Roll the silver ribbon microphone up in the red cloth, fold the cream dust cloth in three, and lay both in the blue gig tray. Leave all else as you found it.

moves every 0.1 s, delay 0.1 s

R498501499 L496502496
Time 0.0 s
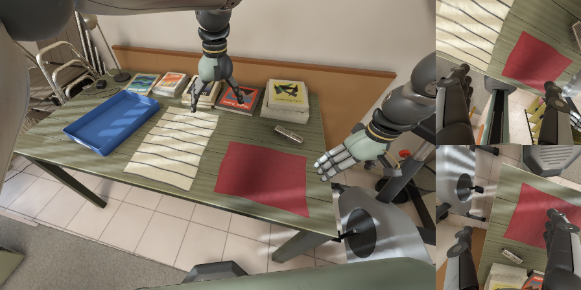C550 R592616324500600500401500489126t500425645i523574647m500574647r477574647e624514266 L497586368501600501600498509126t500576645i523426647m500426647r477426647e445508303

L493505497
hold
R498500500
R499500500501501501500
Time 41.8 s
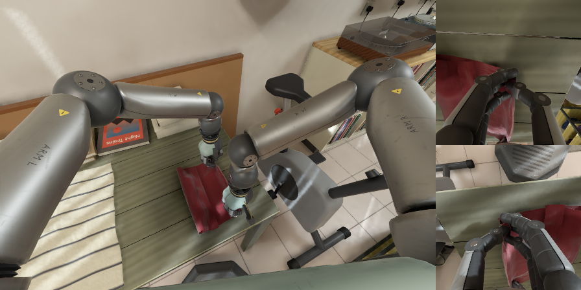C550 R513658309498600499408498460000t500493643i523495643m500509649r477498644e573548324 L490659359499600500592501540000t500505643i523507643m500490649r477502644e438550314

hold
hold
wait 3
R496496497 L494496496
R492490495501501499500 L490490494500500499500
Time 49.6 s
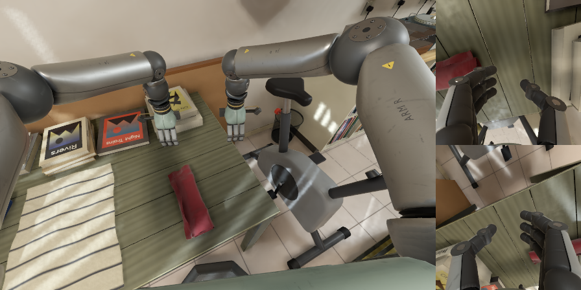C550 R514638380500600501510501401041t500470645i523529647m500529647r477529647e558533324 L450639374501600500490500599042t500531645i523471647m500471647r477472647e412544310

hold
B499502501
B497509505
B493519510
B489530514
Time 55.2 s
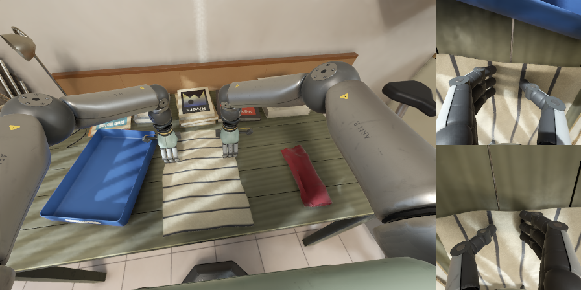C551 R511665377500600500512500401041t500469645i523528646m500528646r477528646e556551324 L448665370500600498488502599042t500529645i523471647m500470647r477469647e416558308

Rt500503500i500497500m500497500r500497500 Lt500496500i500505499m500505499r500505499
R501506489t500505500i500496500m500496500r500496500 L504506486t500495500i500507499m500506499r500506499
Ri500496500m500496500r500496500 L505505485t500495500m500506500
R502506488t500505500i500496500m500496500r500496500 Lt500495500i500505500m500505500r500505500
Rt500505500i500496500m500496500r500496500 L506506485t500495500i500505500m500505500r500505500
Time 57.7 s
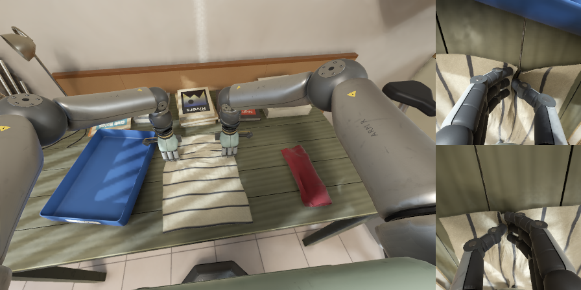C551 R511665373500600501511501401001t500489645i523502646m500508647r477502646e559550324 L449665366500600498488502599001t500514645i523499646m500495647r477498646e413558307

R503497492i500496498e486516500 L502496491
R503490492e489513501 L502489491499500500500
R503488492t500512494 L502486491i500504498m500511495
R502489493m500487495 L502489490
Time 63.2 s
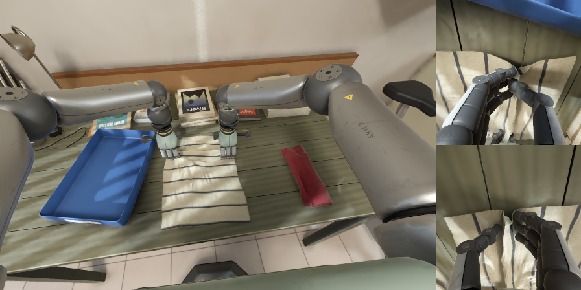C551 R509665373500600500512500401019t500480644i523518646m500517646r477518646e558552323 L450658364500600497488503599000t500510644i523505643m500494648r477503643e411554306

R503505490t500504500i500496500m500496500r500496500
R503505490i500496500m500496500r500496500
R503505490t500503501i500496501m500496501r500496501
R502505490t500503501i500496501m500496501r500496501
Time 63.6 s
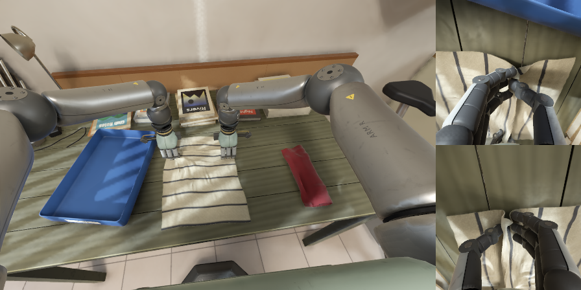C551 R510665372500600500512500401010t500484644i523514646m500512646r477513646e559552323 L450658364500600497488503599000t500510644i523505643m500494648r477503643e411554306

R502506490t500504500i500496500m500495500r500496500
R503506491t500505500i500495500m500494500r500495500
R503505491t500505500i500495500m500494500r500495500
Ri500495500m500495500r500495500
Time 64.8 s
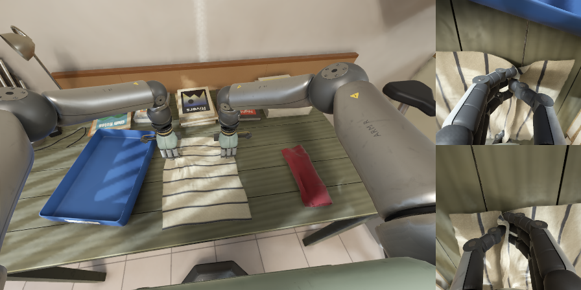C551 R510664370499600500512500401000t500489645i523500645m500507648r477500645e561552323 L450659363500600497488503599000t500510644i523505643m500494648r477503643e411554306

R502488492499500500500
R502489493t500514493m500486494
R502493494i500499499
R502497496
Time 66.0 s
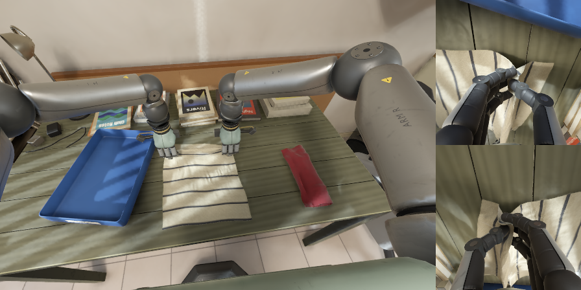C551 R511649363500600500512500401000t500492644i523497643m500509649r477498644e568541321 L451649358501600499489501599000t500510644i523505643m500494648r477503643e405547303

R507476464 L504476462500500501500e498482496
R507482460 L506482459
R508489458 L507489457
R508494456 L507494454e500492498
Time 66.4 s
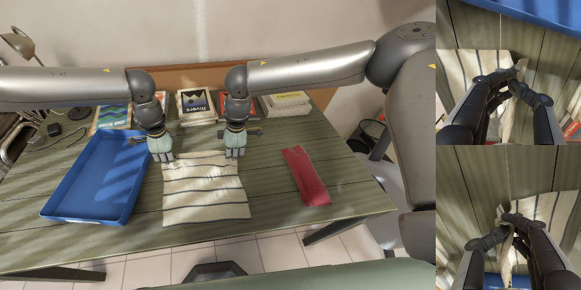C551 R513637349500600501512501401000t500492644i523497643m500509649r477498644e578534319 L453637344500600501489499599000t500510644i523505643m500494648r477503643e398536298

R507501456 L507501454e501493499
R507507457e502506501 L508507455e501504502
R508514458 L508514456e500511504
R507520461 L507520458
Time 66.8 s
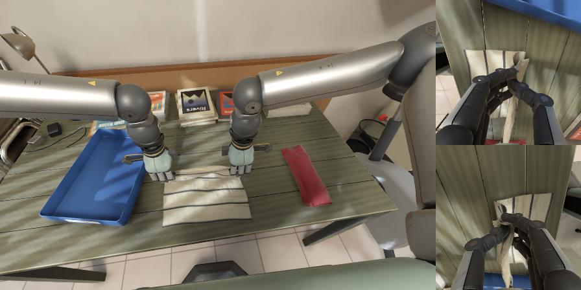C551 R517637329500600501512501401000t500492644i523497643m500509649r477498644e585534317 L456638322500600501488499599000t500510644i523505643m500494648r477503643e394534295

R507526464 L507526462500500500500
R506530468 L506531466
R504532474 L505532473e503533508
R503531481 L504530480e504530507
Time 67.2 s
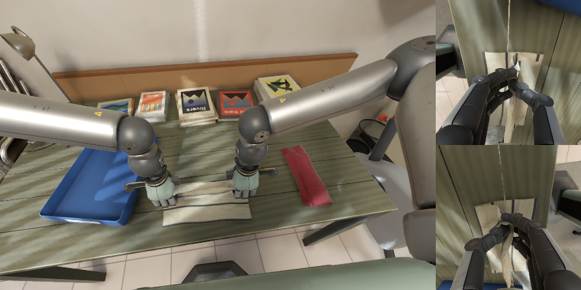C551 R520647316500600500512500401000t500492644i523497643m500509649r477498644e585540318 L459647308500600501488499599000t500510644i523505643m500494648r477503643e395540297

R502527488 L503528486
R501523493 L502524491
R501518495 L501518494500500500500
R501511497501500500500t500512494m500486494 L501511496m500512495r500501500
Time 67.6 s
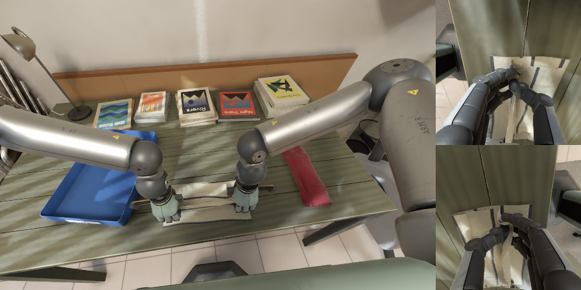C551 R521659310500600500512500401000t500492644i523497643m500509649r477498644e583549320 L460660302500600501488499599000t500510644i523505643m500494648r477503643e397551299

R500505497t500503497i500508502m500495496r500507501 Lt500496497i500491502m500503497r500492502
Rt500486500i500519503m500512498r500518502 Lt500512500i500478504m500486499r500481503
Rt500475501i500532503m500521498r500532502 Lt500523501i500466504m500480499r500468503
Rt500473502i500525502r500525502 Lt500524502i500474502r500475502
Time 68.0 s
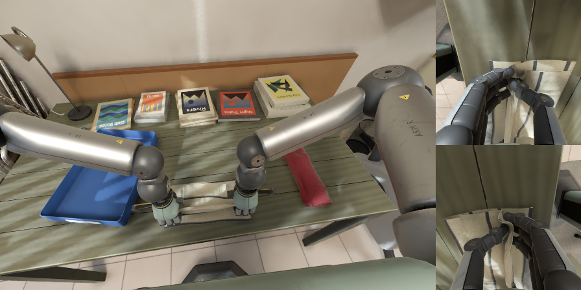C551 R521662310500600501512501401008t500487643i523508645m500513647r477508645e583552320 L460662302500600501489499599008t500514644i523492646m500488647r477492646e397553299

Rt500482501i500519501m500516500r500520501 Lt500517501i500481500m500483500r500481500
Rt500491500
hold
hold
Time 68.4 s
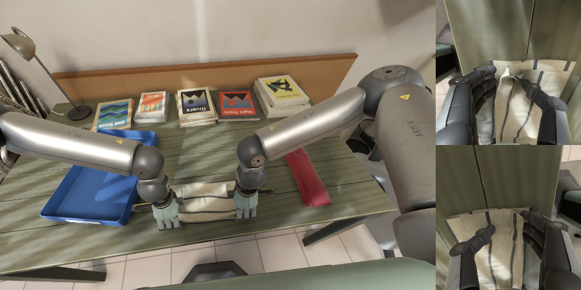C551 R521662310500600500512501401047t500466645i523531647m500531647r477531647e583551320 L460662302500600501489499599046t500533645i523469647m500470647r477469647e397553299

R500500498
hold
R500499498 L500499498
R500498498 L500498498
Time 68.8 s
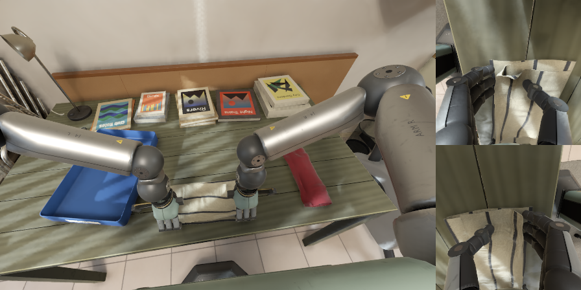C551 R521662310500600501512501401050t500465645i523532647m500533647r477533647e583551320 L460662302500600501488499599050t500535645i523467647m500467647r477467647e397553299

R499498498 L501498498
R500498498 L501498498
R500498498 L501498498
R500498498 L501498498
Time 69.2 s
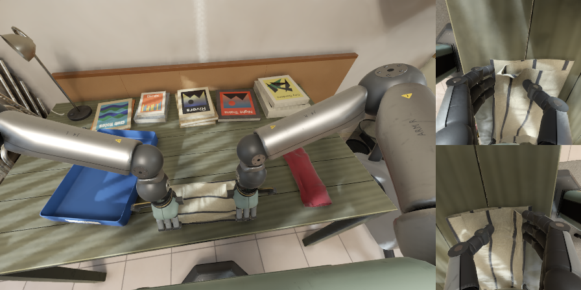C551 R521661310500600500512501401050t500465645i523532647m500533647r477533647e583551320 L460661302500600501489499599050t500535645i523467647m500467647r477467647e397552299

R500498498 L500497498
R500497498 L500497498
R500497498 L501498498
R500498498 L501498498
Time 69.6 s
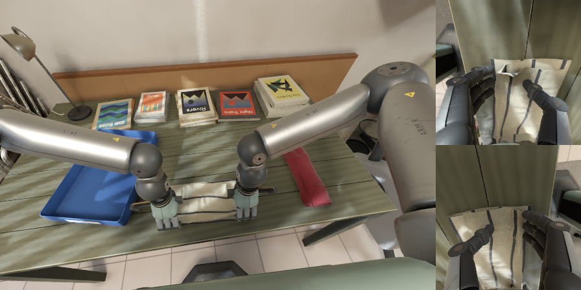C551 R521659310500600501512501401050t500465645i523532647m500533647r477533647e583550320 L460660302500600501489500599050t500535645i523467647m500467647r477467647e397551299

R500498498 L501497498
R500498498 L500497498
R500498498 L500498498
R499498498 L501498498
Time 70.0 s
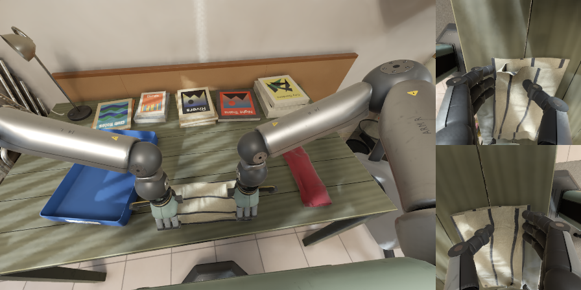C551 R521658310500600500512500401050t500465645i523532647m500533647r477533647e584549320 L460658302500600501488499599050t500535645i523467647m500467647r477467647e396550299

R499498498
L501500498
hold
hold
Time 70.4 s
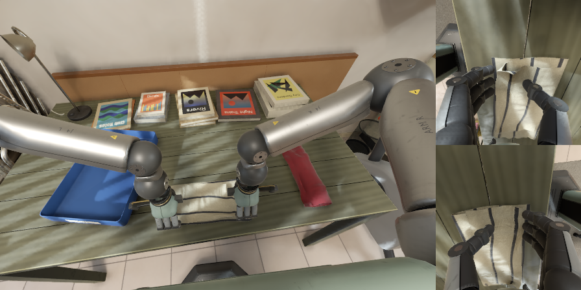C551 R521657310500600500512501401050t500465645i523532647m500533647r477533647e584548320 L460657302500600501489499599050t500535645i523467647m500467647r477467647e396550299

hold
hold
R500501497
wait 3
R500504496 L503504500
R500512492501500499500 L509511502499500500500
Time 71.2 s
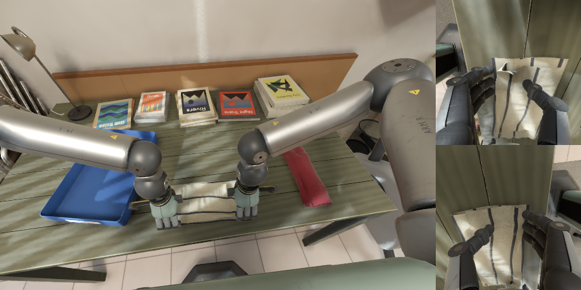C551 R521658310500600501512501401050t500465645i523532647m500533647r477533647e583549320 L460658302500600501488499599050t500535645i523467647m500467647r477467647e397550299

R501517492 L510516503498500500500
R501518495 L506517501
R500513497 L502513499
R500508497 L501508498
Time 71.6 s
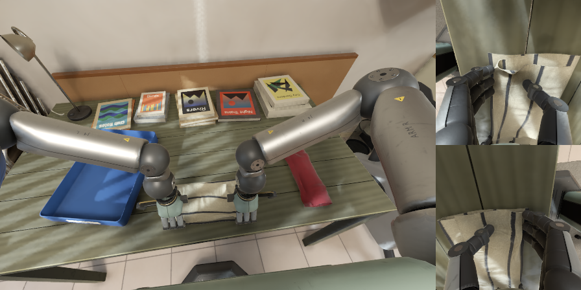C551 R521664308500600501512501401050t500465645i523532647m500533647r477533647e581554320 L463664303500600499489501599050t500535645i523467647m500467647r477467647e400555301

R500504498 L500504498
L500504498
Rt500501500i500501500 Lt500499500
Li500499500
Lm500499500r500499500
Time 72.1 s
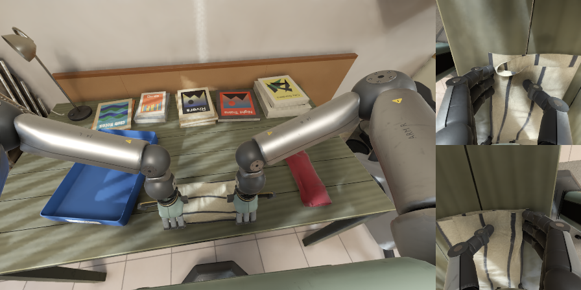C551 R521665308500600501512501401050t500465645i523532647m500533647r477533646e582554321 L463665304500600499489501599050t500535645i523467646m500467647r477467646e400556301

Rm500501500
hold
R500503498t500503500i500497500m500497500r500497500 Lt500496500i500503500m500504500r500503500
R500503499t500505500i500495500m500495500r500495500 L500503499t500495500i500505500m500505500r500505500
R499502500i500495500 L501503500
R499502500t500505500i500495500m500495500r500495500 L501503500t500495500i500505500m500505500r500505500
R499503500t500505500i500495500m500495500r500495500 L500503500t500495500i500505500m500505500r500505500
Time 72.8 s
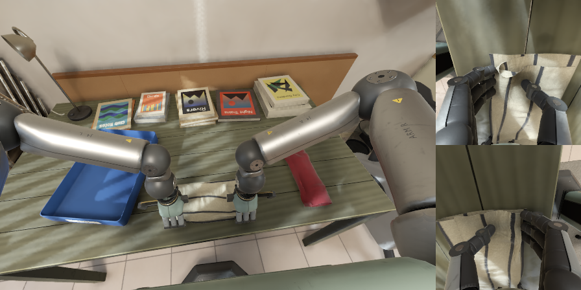C551 R521664309500600501512501401043t500468645i523528647m500529646r477529646e582554321 L463665304500600499488501599043t500532645i523471646m500471647r477471646e400555301

R499502500t500505500i500495500m500495500 L500503500t500495500m500505500
R499502500i500495500m500495500r500496500 L500503500t500495500i500504500m500505500r500504500
R499503501t500505500i500495500m500495500r500496500 L501503500t500495500i500504500m500505500r500504500
Ri500495500m500495500r500496500 L501503500t500495500i500504500m500505500r500504500
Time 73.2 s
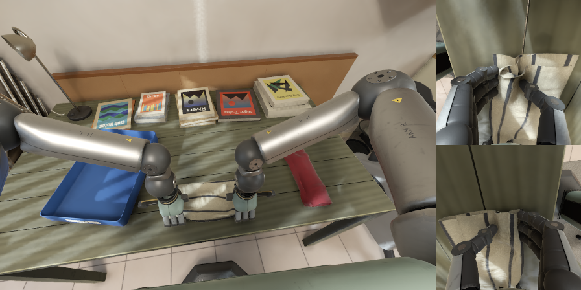C551 R520665310500600502512502401032t500473645i523522647m500523646r477524646e581554321 L463665305500600499488501599032t500527645i523476646m500477646r477476646e400555301

R499502500t500504500i500495500m500496500r500496500 L501503500t500495500i500504500m500505500r500504500
R499503500t500504500i500495500m500496500r500496500 L500503500t500495500i500504500m500505500r500504500
R499503500t500504500i500495500m500496500r500496500 L500503500t500495500i500504500m500505500r500504500
R499502500t500504500i500495500m500496500r500496500 L500503500i500504500m500505500r500504500
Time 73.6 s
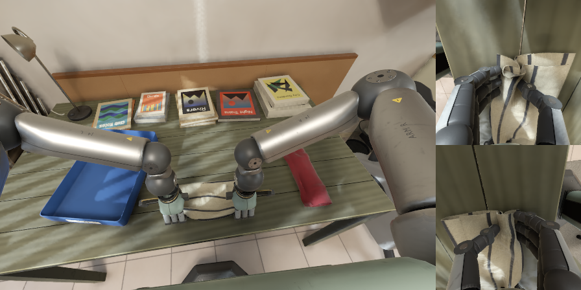C551 R520665311500600502512502401023t500477644i523516647m500518646r477520646e581554321 L463665306501600499489501599022t500522645i523481646m500482647r477480646e400555301

R499503500i500495500m500496501r500496501 L501503500t500496500i500504500m500505500r500504500
R499503500t500504501i500495500m500496501r500496501 L501503500t500496500i500504500m500505500r500504500
R499503500i500495500m500495500r500496500 L501503500t500496500i500504500m500505500r500504500
R499503501t500504501i500494500m500494500r500495500 L501503500t500496500i500504500m500505500r500504500
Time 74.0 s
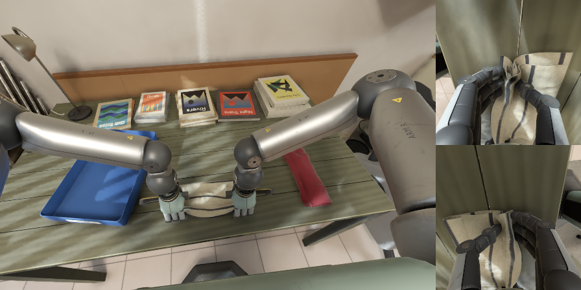C551 R520664312500600502512502401017t500480645i523512647m500514647r477516647e581554321 L463665307500600499488501599015t500519645i523484646m500486647r477484646e400555302

R499503501t500505500i500494500m500494500r500495500 L500503501t500496500i500504500m500505500r500504500
R499503501t500505500i500494499m500494499r500495500 L500503501t500496500i500504500m500505500r500504500
R499503500t500505500i500494499m500493499r500494500 L501503501t500496500i500504500m500506499r500504500
R499502500t500504500i500494499m500493499r500494499 L501504501t500496500i500504500m500503499r500505500
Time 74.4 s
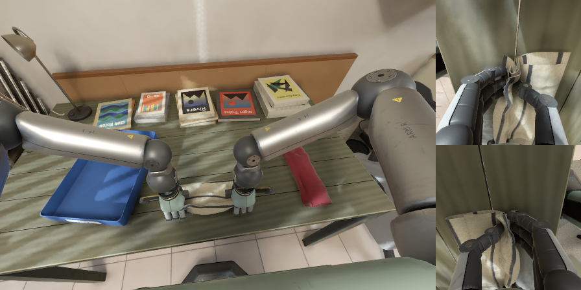C551 R519664313500600502512502401005t500485645i523505647m500508647r477510647e581554321 L463665308501600499489501599008t500516645i523488647m500490647r477488647e400555302

R499503500t500504500i500495500r500494500 L500503501t500501500i500505500m500501499r500505500
R499503501t500499500m500493499r500494500 L500503501t500501500i500505500r500506500
R499503501t500499500m500498499r500495500 L500503501i500506500r500506500
Rt500501500i500498499m500497499r500499499 Li500506499r500506499
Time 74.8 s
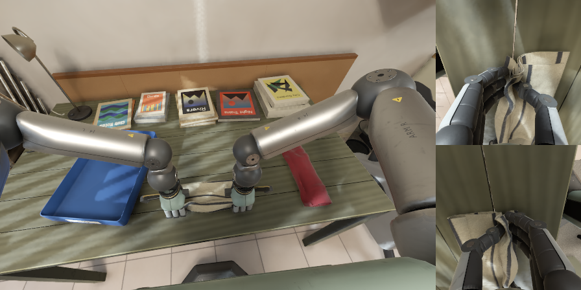C551 R519664314500600502512502401004t500485645i523502647m500506648r477505647e581553321 L463665309501600499489501599009t500516645i523492647m500489647r477491647e400555302

Rt500508498i500496498m500495498r500497498 L500503500i500506500m500501500r500507499
Rt500513495i500493496m500492496r500495497 Li500506499r500507499
Rt500516494i500491496m500490496r500493497 Lt500494498i500503498m500503499r500504498
Rt500515493i500492496 Lt500488496i500505497m500506498r500506497
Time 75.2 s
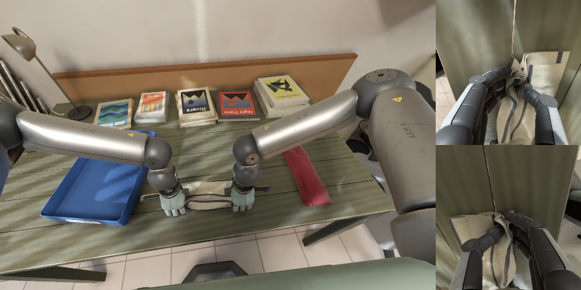C551 R519664314500600502512502401003t500486645i523501646m500507647r477502646e581553321 L463665310501600499489501599010t500517645i523497647m500490647r477496647e400555302

R500501499 L500501499t500484494i500506497m500509497r500507496
R500496500 L500496499
R499488501m500489495 L500488501
R499478503t500514494 L500478503i500505498
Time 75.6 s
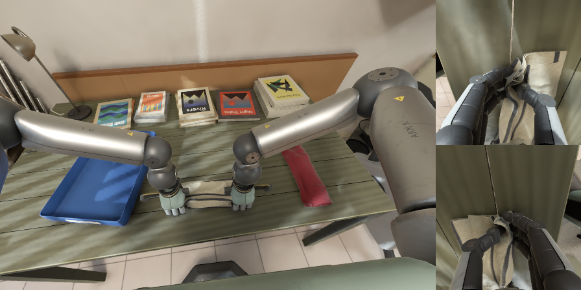C551 R519663314500600501512501401003t500487644i523499645m500508648r477500645e581553320 L463663310501600499489501599004t500513644i523499645m500491647r477498646e400554301

R499472505 L500472505r500506498
R499470506 L500470505
R499472506 L499473505
R499480504 L499480503500499501500r500506497
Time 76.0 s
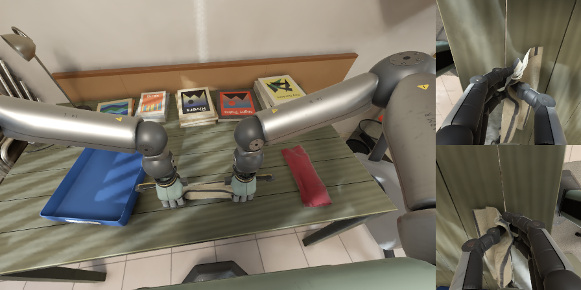C551 R519651317500600502512501401003t500487644i523498645m500508648r477500645e583545319 L463651313501600499489501599005t500513644i523500645m500491647r477499646e399547300

R499488501 L500488502
L501496500
hold
R500501498
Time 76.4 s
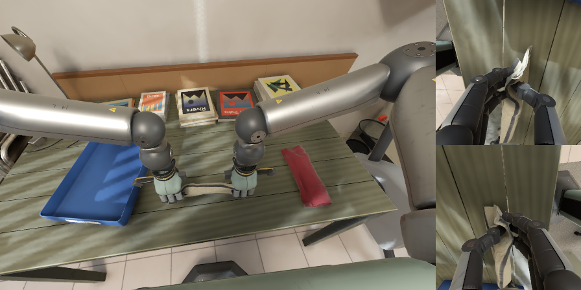C551 R518646319500600501512501401003t500487644i523498645m500508648r477500645e584541318 L463646314500600499488501599005t500513644i523500645m500491647r477499646e398543299

hold
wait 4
R498495501 L500494502500501500500
R497488504500501500500 L498487507501502500500
R495478507499503500500 L496478513501503500500e503484498
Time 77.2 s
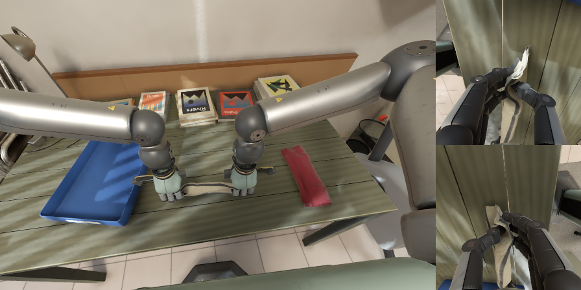C551 R518644320500600501511501401003t500487644i523498645m500508648r477500645e584540318 L462644316500600500489500599005t500513644i523500645m500491647r477499646e397541298

R493470509499506500500e493478497 L494470519500505500500e506471497
R492466509499508500500e490469495 L494465525500508501500e509471498
R491465508500510500500e490476496 L494465527501511501500e509479499
R490467505500513500500e490482497 L494468529500513500500e511485501
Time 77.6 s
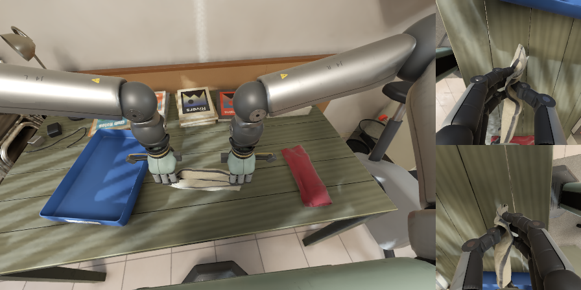C551 R515629325500600500500500400003t500487644i523498645m500508648r477500645e583527316 L460629327500600500501500600005t500513644i523500645m500491647r477499645e398528295

R490470503500515500500e487479496 L495470531500514500500
R490474501500516500500e486483497 L497473531500515501500
R489477500500517500500e486490499 L499476530500516501500i500505498
R489481498500517500500e484491500 L500481528500517500500
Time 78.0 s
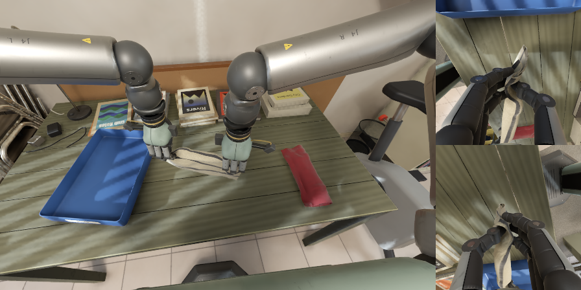C551 R511618326500600500480500402002t500488644i523498645m500508648r477500645e581519313 L458618340500600500521500598004t500513644i523500645m500491647r477499645e401521294

R489483498500517500500e482489499 L501484527500517500500
R487486496500517500500e482494501 L503486525500517500500t500487495
R487489494500517500500e483501504 L504489523500517501500
R488492492500517500500e484504506 L506492520500517501500
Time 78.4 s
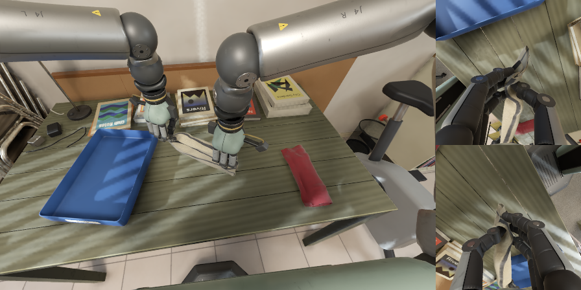C551 R506611326500600500455500411002t500488644i523498645m500508648r477499645e577512310 L458611353500600500545500589004t500512644i523501645m500490647r477499645e407517295

R488494491500517500500e484505506 L508494517500517500500t500487494m500510496
R487496490500518500500e482501504 L509496515500518500500r500506498
R486497490500517500500e481497502 L510498513500517500500
R485498491500517500500e481501504 L510500511500517500500
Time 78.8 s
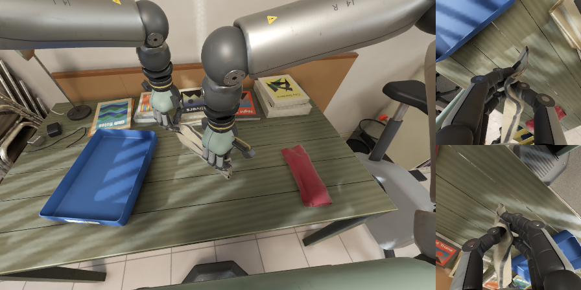C551 R501608323500600500433500426002t500488644i523498645m500508648r477499645e572510310 L461608361500600500567500574004t500512644i523500645m500490647r477499646e416514297

R485499491500517500500e482507506 L511501510500517500500r500506497
R485500491500517500500e482510507 L512502509500517500500
R485501492500517500500e481509507 L512502508499516500500
R484501493501517501500e482511508 L513502506499516501500
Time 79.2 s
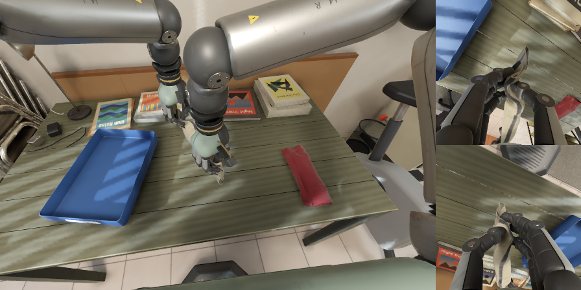C551 R494607320500600500416500445002t500488644i523498645m500508648r477499644e566509310 L467608367500600500584500554004t500512644i523500645m500490647r477500646e425514300

R483500493501517501500e483512508 L514503505500517500500
R484500494500517500500e481510506 L513503503500516500500
R485500495500516500500e480504502 L511503502499514500500
R489501495500511500500e484501500 L507503501499511500500
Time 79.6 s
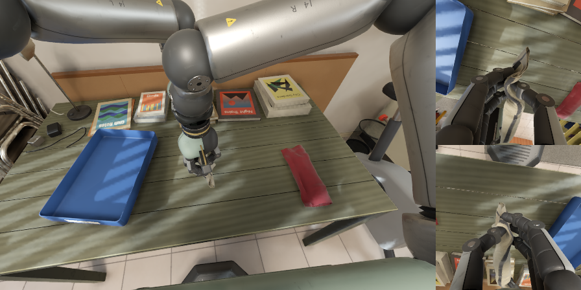C551 R487608319500600500405500468002t500488644i523498645m500508648r477499644e559510311 L473608371500600500595500531004t500512644i523500645m500490647r477500645e434514301

R492500496500507500500e488501500 L505503498500507500500
R496500497500504500500 L502503496500503500500
R499501497
hold
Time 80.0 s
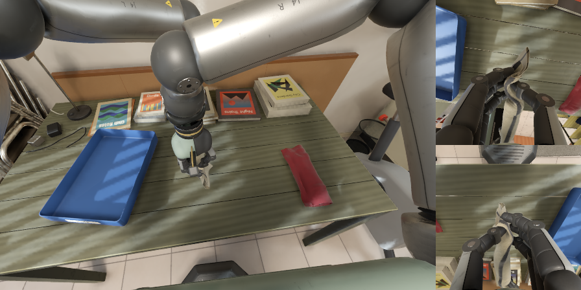C551 R484607318500600500402500478002t500488644i523498645m500508648r477499644e555508310 L475608373500600500598500521004t500512644i523500645m500490647r477500645e438514301

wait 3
L497503495
L497503496
hold
hold
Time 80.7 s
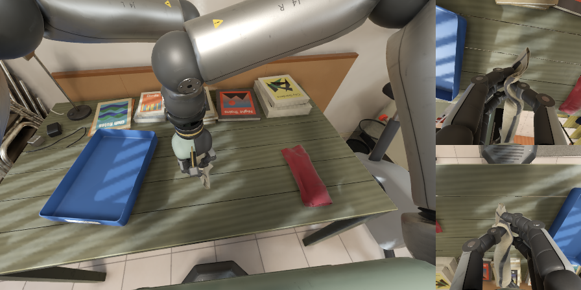C551 R484608318500600500403500478002t500488644i523498645m500508648r477499644e555508310 L475608373500600500598500522004t500512644i523500645m500490647r477500645e438514301

hold
B500501499
B500507497
B500517494
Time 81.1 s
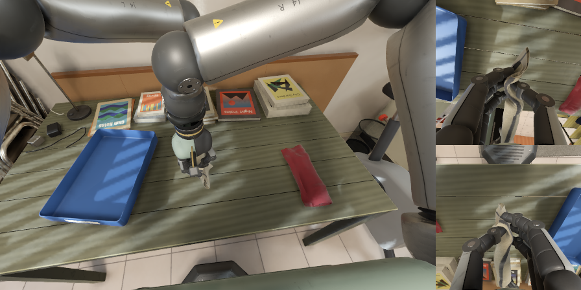C551 R484608318500600500403500478002t500488644i523498645m500508648r477499644e555508310 L475608373500600500598500521004t500512644i523500645m500490647r477500645e438514301

L496503495499499500500 B499527490
B499536487
B499545484
L496504494 B499553481
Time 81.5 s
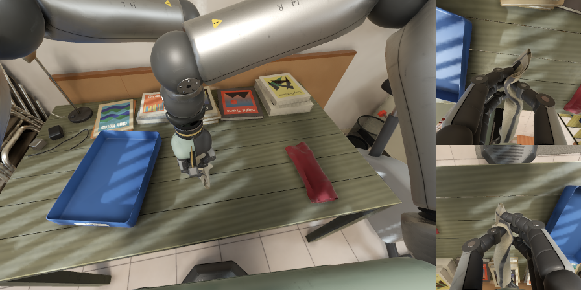C551 R484608318500600500403500478002t500488644i523498645m500508648r477499644e556508311 L474608373500600500598500522004t500512644i523500645m500490647r477500645e439514301

B499558479
B500562477
B500564476
B500568475
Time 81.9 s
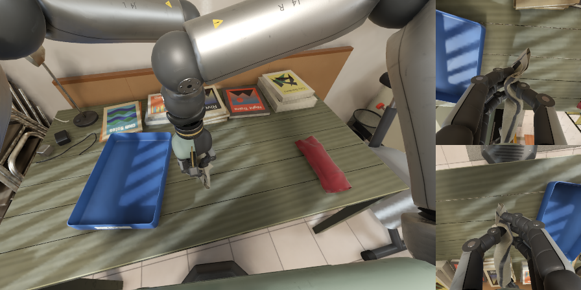C551 R484608318500600500403500478002t500489644i523498645m500508648r477499644e558508311 L475608373500600500598500522004t500512644i523500645m500490647r477500645e441514301

B500567475
B499568475
B499564476
B499561478
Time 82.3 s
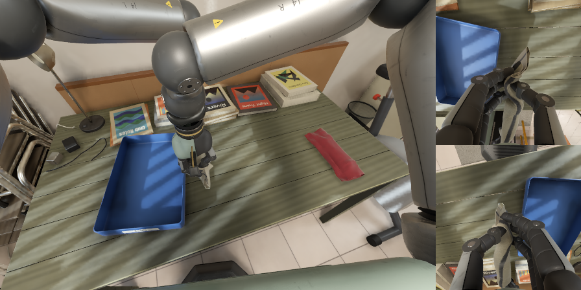C551 R485608318500600500403500478002t500489644i523498645m500508648r477499644e556508310 L475608373500600500598500522004t500512644i523500645m500490647r477500645e439514301

B500555480
B500549482
B500541484
B499533487
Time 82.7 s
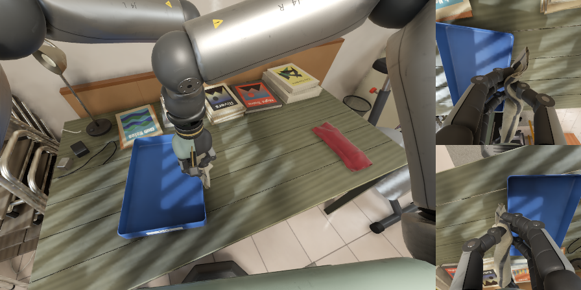C551 R485608318500600500403500478002t500489644i523498645m500508648r477499644e558508311 L475608373500600500598500522004t500512644i523500645m500490647r477500645e441514301

B499524491
B499514495
hold
hold
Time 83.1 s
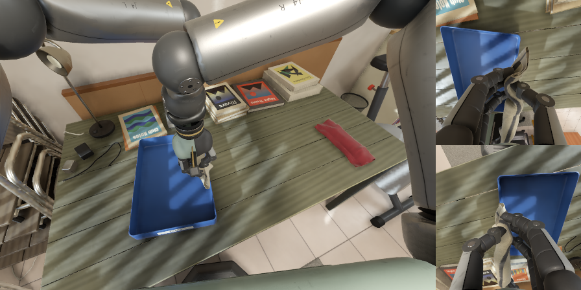C551 R485608318500600500403500478002t500489644i523498645m500508648r477499644e557508311 L475608373500600500598500522004t500512644i523500645m500490647r477500645e440514302

R503501499 L501503496 B500500500
hold
hold
hold
